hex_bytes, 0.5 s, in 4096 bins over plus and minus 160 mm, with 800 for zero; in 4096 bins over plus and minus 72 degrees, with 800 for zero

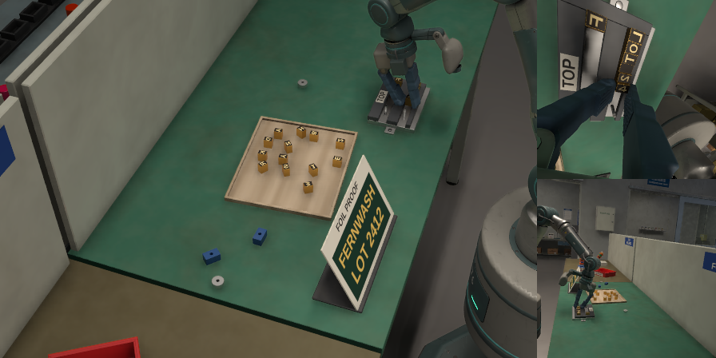R 304 1185 1449, 27 96 -12, 89 -29 -35, 18. Base. Camera 1225, -2 70 71, 100 3 0

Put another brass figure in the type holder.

7FE7F98257FE80A803B0F800800800
